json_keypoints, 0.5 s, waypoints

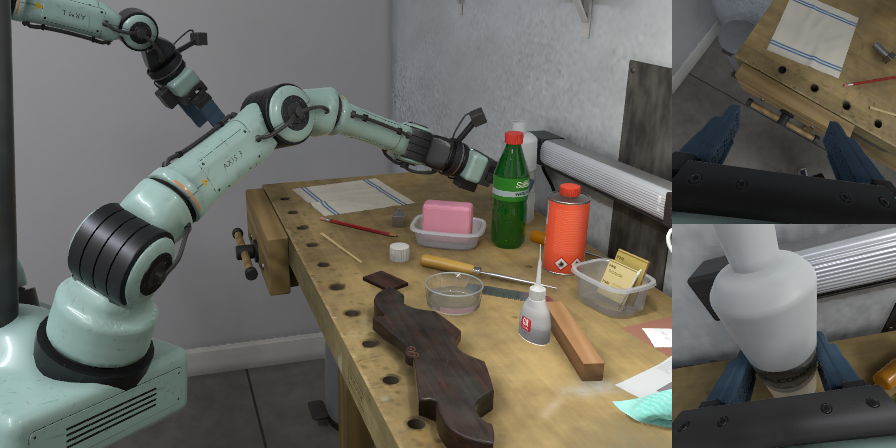R 646 -457 80, 64 -67 -37, -72 -69 0, 63. L 400 66 184, 52 -24 -82, -42 -91 0, 94. Camera -682 -880 485, 80 50 -34, 52 -85 -2
{"right": {"points": [568.7, -376.4, 124.9, 675.7, -427.8, 79.9, 615.9, -485.4, 80.2]}, "left": {"points": [337.0, 94.7, 282.4, 375.7, 14.0, 184.3, 423.8, 117.3, 184.5]}}

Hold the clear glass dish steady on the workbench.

{"right": {"points": [568.3, -376.0, 125.1, 686.4, -416.6, 80.1, 604.4, -495.8, 80.5]}, "left": {"points": [336.8, 94.8, 282.4, 375.6, 14.0, 184.3, 423.7, 117.4, 184.5]}}
